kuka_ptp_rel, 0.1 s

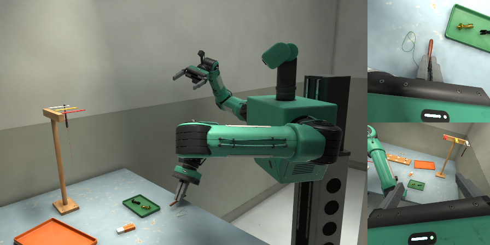R joints 49 89 4 135 -70 59 -1, 404 -283 469, 73 59 -34, 68 -65 34, 110. L joints 96 3 -112 109 -110 98 150, 490 -7 31, 44 38 -81, 66 -75 1, 6. Torso joints 525. Base. Camera 608 963 562, -15 -96 -22, -99 16 -3

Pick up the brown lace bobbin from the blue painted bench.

R: PTP_REL {A1 0.86, A2 -2.26, A3 -1.17, A4 0.31, A5 -0.66, A6 1.29, A7 -0.82}
L: PTP_REL {A1 1.40, A2 1.98, A3 2.88, A4 1.33, A5 1.91, A6 -0.63, A7 -0.67}
L: GRIP(0.0)
